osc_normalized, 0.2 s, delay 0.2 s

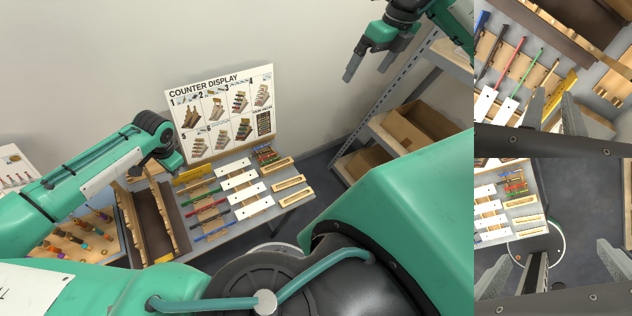R 438 -244 1254, 0 0 -100, 0 -100 0, 110. L 497 304 981, 0 0 -100, 89 45 0, 22. Base. Camera 120 272 1580, 49 -25 -83, -39 -92 5

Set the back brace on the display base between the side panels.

[0.000, -0.002, 0.000, 0.000, 0.000, 0.000, -1.00, 0.025, -0.129, -0.246, 0.003, 0.004, -0.211, 0.60, 0.000, 0.000, 0.000]
